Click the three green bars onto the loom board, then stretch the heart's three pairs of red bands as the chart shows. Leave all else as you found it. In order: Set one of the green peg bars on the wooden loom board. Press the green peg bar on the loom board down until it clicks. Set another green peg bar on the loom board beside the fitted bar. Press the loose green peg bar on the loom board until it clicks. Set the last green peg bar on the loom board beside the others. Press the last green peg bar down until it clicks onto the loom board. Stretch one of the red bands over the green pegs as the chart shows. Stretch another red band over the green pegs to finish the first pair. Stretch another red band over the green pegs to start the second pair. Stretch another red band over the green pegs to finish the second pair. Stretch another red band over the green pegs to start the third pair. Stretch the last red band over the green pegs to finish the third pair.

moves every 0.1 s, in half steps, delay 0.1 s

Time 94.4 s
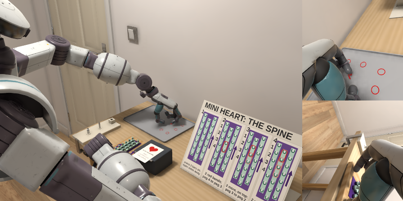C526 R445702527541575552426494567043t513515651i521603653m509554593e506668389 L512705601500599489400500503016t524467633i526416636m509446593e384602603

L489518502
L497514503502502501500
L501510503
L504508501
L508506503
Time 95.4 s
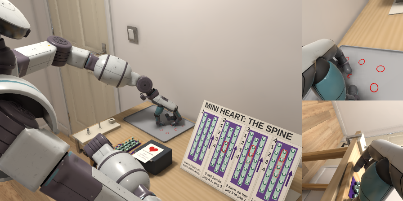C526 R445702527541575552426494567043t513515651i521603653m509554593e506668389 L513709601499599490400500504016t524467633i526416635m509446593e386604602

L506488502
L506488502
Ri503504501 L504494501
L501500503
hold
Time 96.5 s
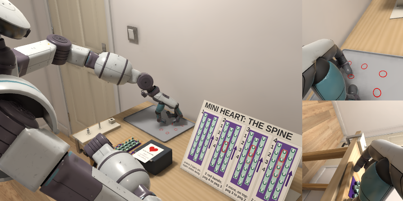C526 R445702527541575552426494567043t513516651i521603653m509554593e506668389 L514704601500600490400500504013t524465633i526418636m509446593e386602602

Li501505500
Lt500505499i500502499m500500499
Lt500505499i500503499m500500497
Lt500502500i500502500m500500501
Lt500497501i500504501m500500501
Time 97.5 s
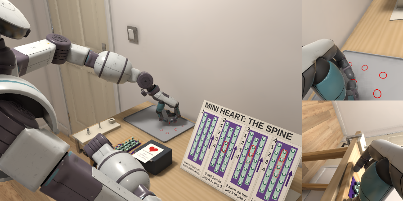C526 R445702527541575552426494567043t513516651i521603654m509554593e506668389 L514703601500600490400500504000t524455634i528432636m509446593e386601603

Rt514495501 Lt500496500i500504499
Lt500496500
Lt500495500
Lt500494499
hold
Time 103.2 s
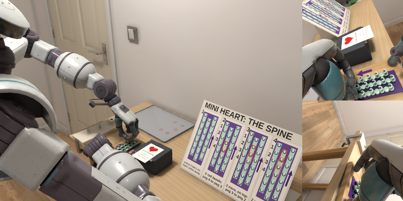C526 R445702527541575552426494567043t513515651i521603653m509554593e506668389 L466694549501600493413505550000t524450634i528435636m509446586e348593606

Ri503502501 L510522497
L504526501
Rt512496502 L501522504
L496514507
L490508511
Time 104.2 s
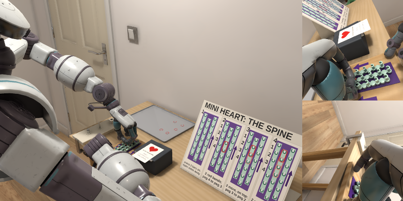C526 R445702527541575552426494567043t513516651i521603653m509554593e506669389 L463699551502600493413505550000t524450634i528435636m509446586e347595606

L488506517e482500498
L490506516e485500499
hold
hold
L502504505
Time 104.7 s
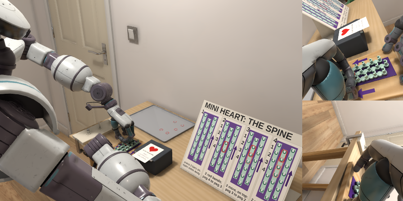C526 R445702527541575552426494567043t513516651i521603653m509554593e506669389 L460700553501600493413505550000t524450634i528435636m509446586e343595606

Ri503501500
Lt501494497i501507497
L508502503t502488493i502512493m500500499
L511500499t503482490i504517489m500499497
L510500495t503482489m500500496
L510500491499500497500t502486492i500513491m500500496
L509498486t504484491i503515490m500500497
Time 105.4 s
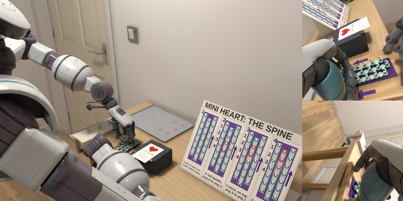C526 R445702527541575552426494567043t513515651i521603653m509554593e506669389 L461700553501600493413504549000t523450634i528436636m509445583e344595606

L507498479t504482489i503516489m500499497
L505496474t504480489i503516489
L500494477t504482489i503515489
L496492482t504483491i503514491
Ri504501501 L496492482t504482489i503515489
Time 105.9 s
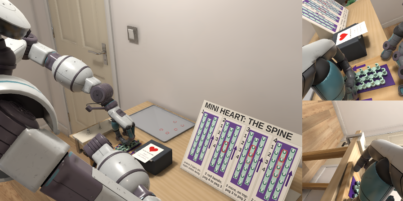C526 R445702527541575552426494567043t513516651i521604653m509554593e506669389 L462699548502600493413506550000t523450634i528437635m509444579e345595606

Ri504501501 L496492480t504481489i503516489
L498494480
L498496480
L498500482
L498508487e511500499
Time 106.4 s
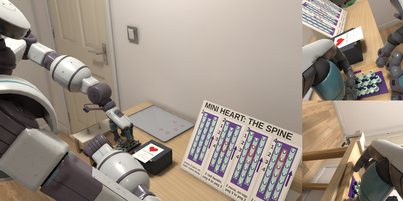C526 R445702527541575552426494567043t513515651i521603653m509554593e506669389 L460697543502600493413506550000t522450634i528437635m509444579e345595606

L500514494499500502500
L501516496
L498514499
L494508504
Rt512497502 L490504509500498500500
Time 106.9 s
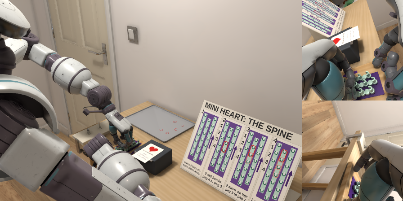C526 R445702527541575552426494567043t513515651i522603653m509554593e506669389 L460699541502600493413505550000t522450634i529437635m509444579e347595606

L490504511500490500500
L489504513500482500500
Ri503500500 L487504513500476500500
L488504511500472500500
L490504511499468502500
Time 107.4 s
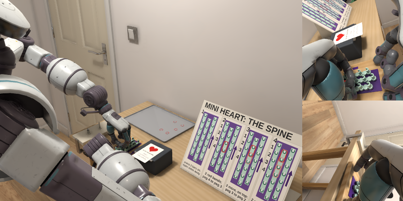C526 R445702527541575552426494567042t513516652i521604653m509554593e506669389 L457699543503600493408506539000t522450633i529437635m509444579e340597605

L494504513499464502500
Rt512496501i503500501 L496504511502462501500
L499504510502462501500
Rt512495501 L499504510500464500500
Ri503500501 L501506511501464498500i503516488
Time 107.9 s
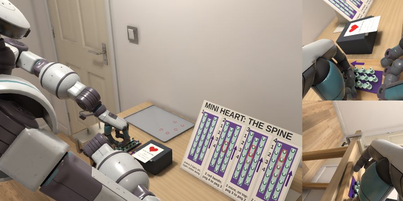C526 R445702527541575552426494567043t513516651i521604653m509554593e506669389 L456699545504600494400505507000t522449633i529437635m509444579e333604603

L501506509503462499500
L502504507502462501500e513518500
L504504508502462501500
L504506508502462501500i503516489
L504504508500464500500
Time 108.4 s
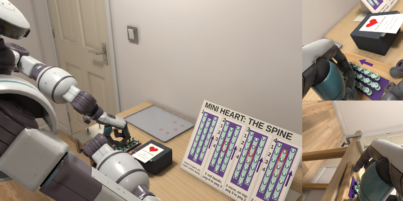C526 R445702527541575552426494567043t513515651i521603653m509554593e506669389 L456699546507600496404505473000t522450633i529437635m509444579e334610602

L504506508502464501500
Ri503500500 L504506508502462501500
Rt512496501 L504506508501462503500e537522502
L504506508501464503500
L502506505502470501500
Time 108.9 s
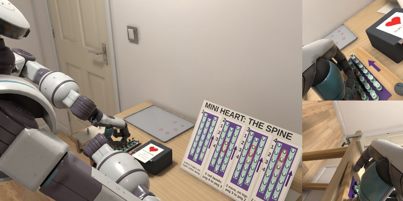C526 R445702527541575552426494567043t513515651i521603653m509554593e506669389 L456699547508600498419505441000t522450633i528437635m509444579e341616602

L502506501502484501500
L502506501501494503500
hold
hold
L503504499500516500500
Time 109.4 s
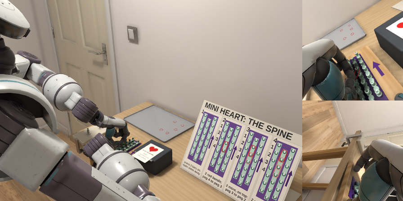C526 R445702527541575552426494567043t513515651i521603653m509554593e506669389 L456699548508600500429506430000t522449633i528437635m509444579e346619602

L501504496500532500500
L500504494500538500500
L501502492498538499500e470472502
Ri503500501 L503502492498536499500
Rt512497501 L503500497498532499500
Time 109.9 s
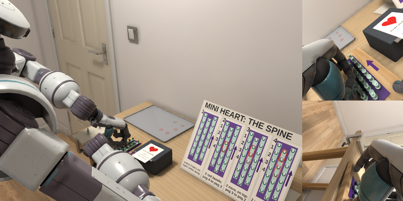C526 R445702527541575552426494567043t513515651i521603653m509554593e506669389 L456699546508600499413506450000t522449633i528437635m509444579e340615602

L503500497498532499500
L506500496498532499500
L506500496498530499500
L504498495498530499500
L505498498498532499500e497476503
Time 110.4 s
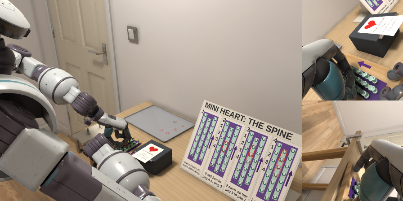C526 R445702527541575552426494567043t513515651i521603653m509554593e506669389 L457699544507600497403506478000t522449633i528437635m509444579e336610602

L507498498498532499500
L507498498497530501500
Rt512498502i504500501 L507496498497530501500
L510496497498530499500
L508496496498530499500
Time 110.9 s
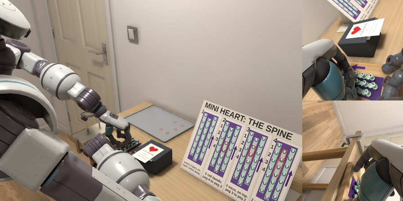C526 R445702527541575552426494567043t513515651i521603653m509554593e506669389 L458698543505600495400505507000t522449633i528437635m509444579e336605604

L508498496498530499500
L510498497498528499500e525470507
L510498497499526502500
L508498496499528502500
L508500496499528502500
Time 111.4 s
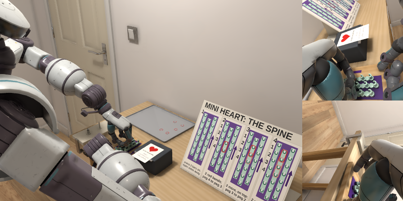C526 R445702527541575552426494567043t513515651i522603653m509554593e506669389 L460697542504600493406506534000t522449633i528437635m509444579e342598605

L508498496498526499500
Ri503501500 L505506498
L501514496499504502500
Rt512497501 L501516498e512500502
Ri503500500 L500512500500500500500e508496501
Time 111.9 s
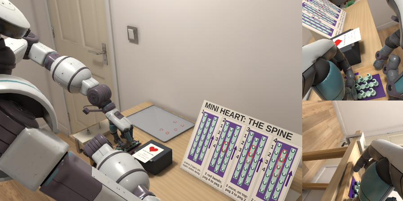C526 R445702527541575552426494567043t513516651i521603653m509554593e506669389 L460698541502600493413506550000t522449633i528437635m509444579e347594606

L496508507e492500499
L490504511e484500499
L485504514499492502500
L487504513499484502500
Ri503500501 L488504511500478500500
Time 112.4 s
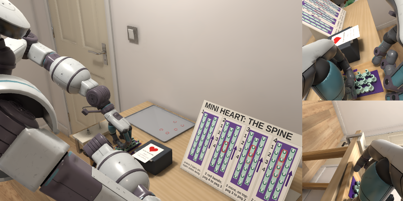C526 R445702527541575551426494567043t513515651i521604653m509554593e506669389 L459699542502600492412506548000t522449633i528437635m509444579e345594606

L488504511500474500500
Ri503499501 L490504511502468501500
L492504512502464501500
L494504511500462500500
L496504511500462500500
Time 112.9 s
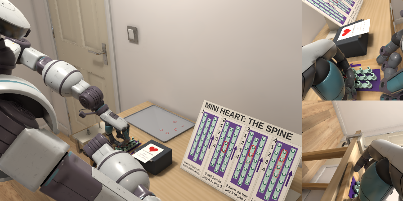C526 R445702527541575552426494567043t513516651i521603653m509554593e506669389 L456699545504600493403505524000t522449633i528437635m509444579e336600604

L499504510502462501500
L499504508502462501500
L501504509500462500500
L501504509503462499500
L501504509503462499500e513516500
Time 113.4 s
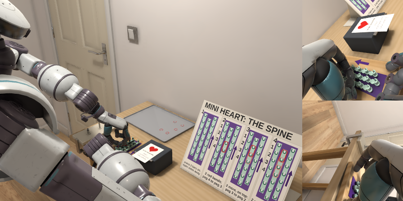C526 R445702527541575552426494567043t513516651i521603653m509554593e506669389 L456699546505600494401505489000t522449633i528437635m509444579e333607603

L502504507502462501500
L502504507502462501500
L502504505502462501500
Ri504499501 L502504505502462501500
L502506505502462501500
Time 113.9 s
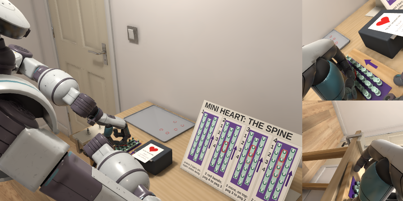C526 R445702527541575552426494567043t513515651i521603653m509554593e506669389 L456699547507600497411505455000t522449633i528437635m509444579e338612603

L501506504502464501500
L501506504502466501500
L502506505502478501500
hold
hold
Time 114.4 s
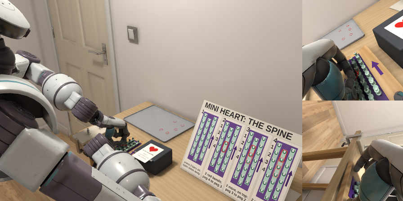C526 R445702527541575552426494567043t513515651i521603653m509554593e506669389 L456699547508600500428505431000t522449633i528437635m509444579e345619602

L503502503500514500500e490484503
L504498501500530500500
Rt513497501 L504496499500536500500
L503494499498536499500
Ri503499501 L505494498498536499500
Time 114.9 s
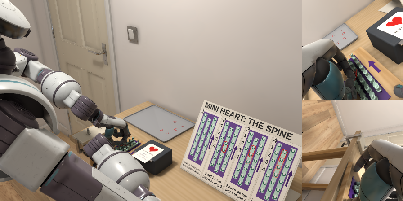C526 R445702527541575552426494567043t513515651i521603653m509554593e506669389 L456699547507600499417505445000t522449633i528437635m509444579e342615603

L504494499499534497500
L507494498499534497500e480472502
L504496499498534499500
Rt513498501 L507496498498534499500
Ri503500500 L505496498496534499500
